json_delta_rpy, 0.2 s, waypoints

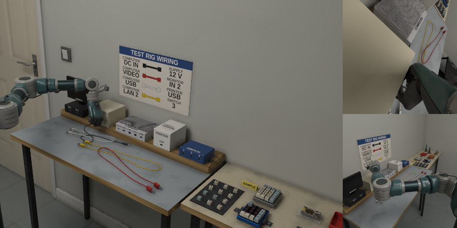R 229 -621 55, 36 25 -90, -89 -19 -41, 0, tips 16 40 106, 19 53 109, 7 45 62, -10 43 56, -22 42 51. Base. Camera -1449 114 903, 74 -55 -39, -58 -81 5

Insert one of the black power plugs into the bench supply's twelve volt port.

{"arm": {"position": {"x": 2.7, "y": -4.9, "z": -0.6}, "rotation": {"roll": 0.0, "pitch": 0.0, "yaw": 0.2}, "thumb": {"thumb_x": 7.0, "thumb_y": 29.7, "thumb_z": -26.9}, "index": {"index_x": 7.9, "index_y": -28.2, "index_z": -29.0}, "middle": {"middle_x": 0.0, "middle_y": 0.0, "middle_z": 0.1}, "ring": {"ring_x": -0.3, "ring_y": 0.4, "ring_z": -0.6}, "little": {"little_x": 0.4, "little_y": 0.0, "little_z": 0.1}}}
